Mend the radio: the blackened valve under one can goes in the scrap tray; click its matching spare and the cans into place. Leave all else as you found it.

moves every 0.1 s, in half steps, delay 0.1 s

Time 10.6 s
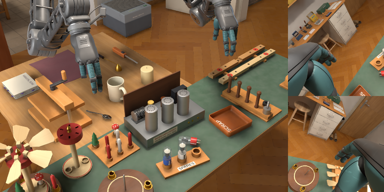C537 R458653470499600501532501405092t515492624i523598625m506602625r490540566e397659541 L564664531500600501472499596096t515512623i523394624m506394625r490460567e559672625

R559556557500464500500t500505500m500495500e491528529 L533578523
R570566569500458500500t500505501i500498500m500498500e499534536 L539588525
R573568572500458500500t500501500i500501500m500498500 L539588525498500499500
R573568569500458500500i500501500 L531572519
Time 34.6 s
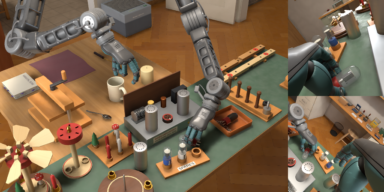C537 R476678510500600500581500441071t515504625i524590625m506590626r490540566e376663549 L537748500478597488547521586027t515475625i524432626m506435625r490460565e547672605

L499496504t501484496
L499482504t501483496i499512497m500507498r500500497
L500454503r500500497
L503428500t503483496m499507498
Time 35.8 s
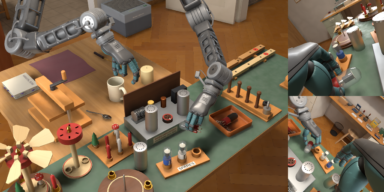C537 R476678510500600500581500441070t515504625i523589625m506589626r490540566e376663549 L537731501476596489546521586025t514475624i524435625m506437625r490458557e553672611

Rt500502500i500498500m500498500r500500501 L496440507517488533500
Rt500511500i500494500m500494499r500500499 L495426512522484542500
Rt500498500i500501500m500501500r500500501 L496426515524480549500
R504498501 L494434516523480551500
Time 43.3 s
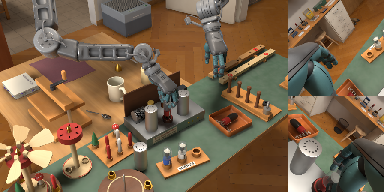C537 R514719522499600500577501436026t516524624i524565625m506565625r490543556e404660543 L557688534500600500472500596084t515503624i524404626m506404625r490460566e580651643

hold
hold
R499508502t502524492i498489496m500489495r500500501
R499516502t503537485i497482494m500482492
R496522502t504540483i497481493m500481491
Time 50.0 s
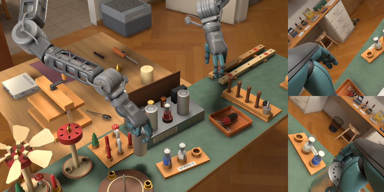C537 R487713473500600500581500441042t515517624i525574626m507574625r490543556e391647532 L557688534500600500472500596084t515503624i524404626m506404625r490460566e581652643

R517384530e479462482
R534408562500500500500
R551448595498500499500
R561482614
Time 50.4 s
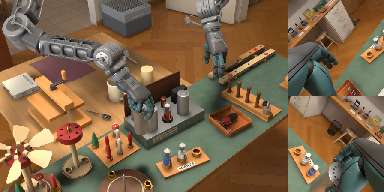C537 R491689481500600499581499441042t515517624i525574626m507574625r490543556e387641528 L557688534500600500472500596084t515503624i524404626m506404625r490460566e580651643

R566500624
R567502622500500497500
R565502618
R561508614e548524514
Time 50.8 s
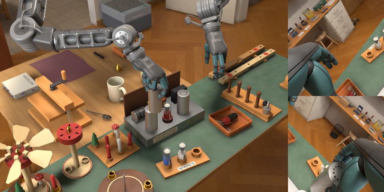C537 R503688503501600498581498441042t515517624i525574626m507574625r490543556e392645530 L557688534500600500472500596084t515503624i524404626m506404625r490460566e580651643

R546520586501498498500e538520514
R529532553e524518515
R510526522500500500500t503524495i497487497r500501500
hold
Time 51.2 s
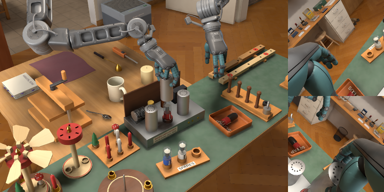C537 R513693522502600499581497442042t516517624i525574626m507574625r490543556e401650534 L557688534500600500472500596084t515503624i524404626m506404625r490460566e580651643

hold
hold
hold
R501522498502500501500
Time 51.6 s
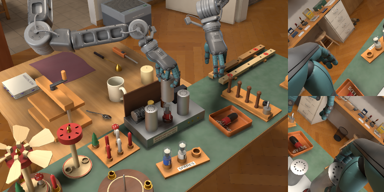C537 R513694522502600498581497441042t517517625i524574626m506574625r490544556e401650534 L557688534500600500472500596084t515503624i524404626m506404625r490460566e580651643

R503546497
R501572498
R500582500t500524495
R498584499
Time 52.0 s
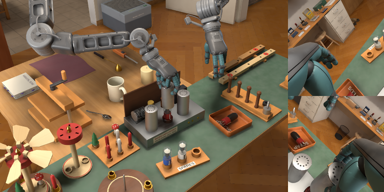C537 R513707521502600499581498441042t517517625i524574626m506574625r490544556e401655537 L557688534500600500472500596084t515503624i524404626m506404625r490460566e580651643

R500572500e506518515
R500556500500500500500
R500540500
R500522500
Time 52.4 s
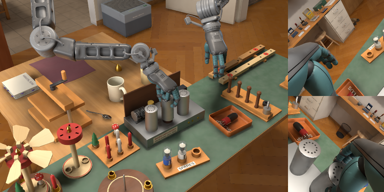C537 R513718521501600499581498441042t516517625i524574626m506574625r490544556e402657540 L557688534500600500472500596084t515503624i524404626m506404625r490460566e580651643

R500508500
hold
hold
R497512500t502530492i498485496m499486495
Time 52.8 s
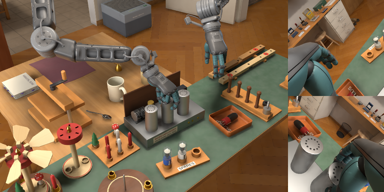C537 R513720522502600499581498441042t516517625i524574626m506574625r490544556e402658541 L557688534500600500472500596084t515503624i524404626m506404625r490460566e580651643

R493524502t504546482i498476492m499478491r500499501
R489532504t506553476i497472491m499474489r500499500
R486540504500500503500t506553475
R485540506r500500499
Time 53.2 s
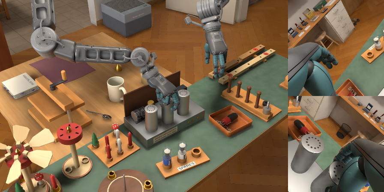C537 R513722522503600499581497442040t516518624i524573625m505573624r490543556e402659542 L558688533500600500472500596084t515503624i524404626m506404625r490460566e580651643

hold
Rt505550477
Rt505548479i497474492m500476491
R486530504t504543483i497477493m501479492
R489520504t503536488i497481495m501483494r500501500
R493508502t501528493i497485497m501486497r500501499
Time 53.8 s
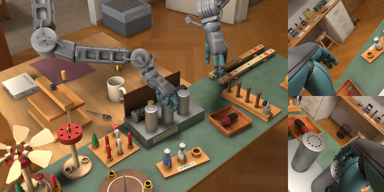C537 R513723522503600499581497442040t516518624i525574625m506573624r490543556e402660542 L558688533500600500472500596084t515503624i524404626m506404625r490460566e580651643

R497500500t500520496i498488498m500490498
R500492500t500516497i498490498m501491498
R500490500t500513498i498491499m501492499r500500501
R500492500t500512499i498492499m501493499
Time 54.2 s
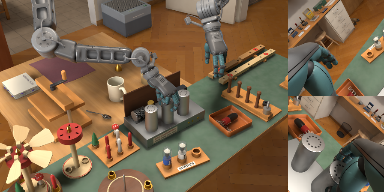C537 R513722522501600499581499441042t516517624i525575626m506574625r490544555e403659541 L558688534500600500472500596084t515503624i524404626m506404625r490460566e580651643

Rt500510499i499493499
Rt500509499m500493498
Rt500507499i499495499m500495499
R500498500t500502500i499498500m500498500
R500496500t500499500i500501500m500501500
R500484500t500497500i500503500m500503500
R500466500t500495500i500505500m500505500e496486486
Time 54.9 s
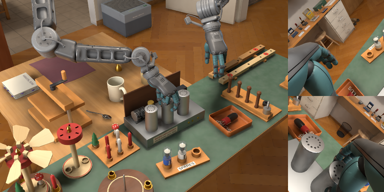C537 R513721522501600499581499441045t516516625i525576626m506576626r490544556e403659541 L557688534500600500472500596084t515503624i524404626m506404625r490460566e580651643

R500442500t500485499i499515499m500516499r500498504e494478479
R496422499t499487499i499514499r500497506e489474475
R483412496r500497507
R467412490t499498500r500499505
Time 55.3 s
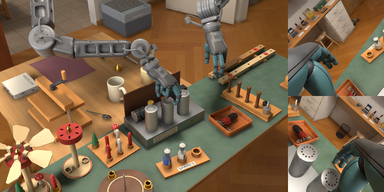C537 R513708521501600499581498442073t515502624i524591625m506591625r490541561e400654536 L557688534500600500472500596084t515503624i524404626m506404625r490460566e580651643

R443418484r500500504
R430430480
R435448481
R453464487
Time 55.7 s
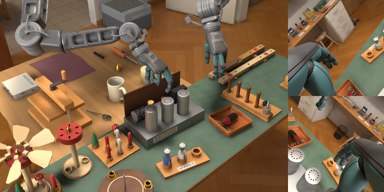C537 R501692518501600499581498441075t515502624i524592625m506592625r490541565e388649533 L557688534500600500472500596084t515503624i524404626m506404625r490460566e580651643

R477482493m501500500
hold
hold
hold
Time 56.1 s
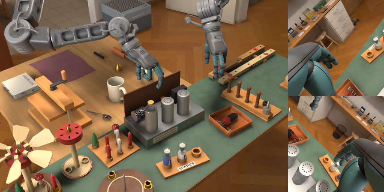C537 R496688517501600499581499442075t515502624i524592625m507592625r490541565e385647533 L557688534500600500472500596084t515503624i524404626m506404625r490460566e580651643

hold
hold
hold
hold
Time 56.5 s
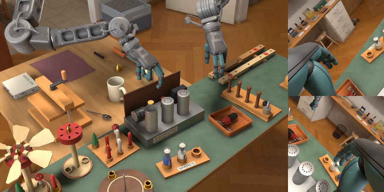C537 R496689517501600499581499442075t515502624i524592625m507592625r490541565e385647533 L557688534500600500472500596084t515503624i524404626m506404625r490460566e580651643

hold
hold
hold
hold
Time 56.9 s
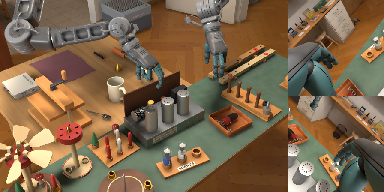C537 R496689517501600499581499442075t515502624i524592625m507592625r490541565e385647533 L557688534500600500472500596084t515503624i524404626m506404625r490460566e580651643

done
